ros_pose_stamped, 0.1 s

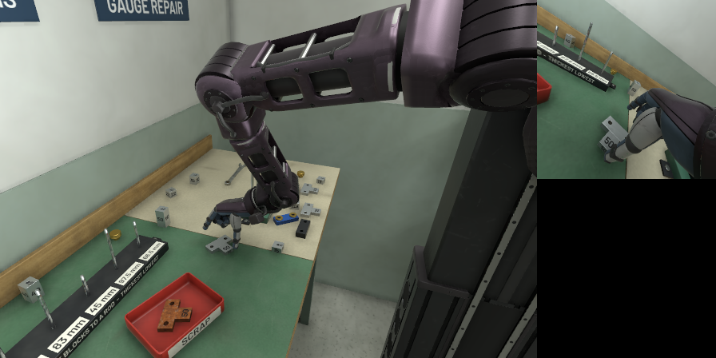R -97 -553 887, 14 -26 -95, -16 -96 24, 51, tips 12 -4 105, 12 83 106, 5 37 62, -8 34 55, -18 32 50. Base. Camera 413 -270 1344, -84 -28 -47, -32 95 2
pose: {position: {x: -0.0966, y: -0.5527, z: 0.8874}, orientation: {x: 0.986, y: -0.073, z: 0.081, w: 0.128}}
gripper: {position: 0.0515}
thumb: {thumb_x: 0.0124, thumb_y: -0.0040, thumb_z: 0.1048}
index: {index_x: 0.0124, index_y: 0.0833, index_z: 0.1055}
middle: {middle_x: 0.0052, middle_y: 0.0368, middle_z: 0.0620}
ring: {ring_x: -0.0080, ring_y: 0.0339, ring_z: 0.0554}
little: {little_x: -0.0177, little_y: 0.0323, little_z: 0.0502}
base: {forward: 0.0000, left: 0.0000, turn_left: 0.000}

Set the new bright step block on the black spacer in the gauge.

pose: {position: {x: -0.0964, y: -0.5532, z: 0.8875}, orientation: {x: 0.972, y: -0.165, z: 0.091, w: 0.142}}
thumb: {thumb_x: 0.0125, thumb_y: -0.0041, thumb_z: 0.1048}
index: {index_x: 0.0125, index_y: 0.0828, index_z: 0.1055}
middle: {middle_x: 0.0052, middle_y: 0.0365, middle_z: 0.0614}
ring: {ring_x: -0.0081, ring_y: 0.0339, ring_z: 0.0550}
little: {little_x: -0.0180, little_y: 0.0328, little_z: 0.0496}
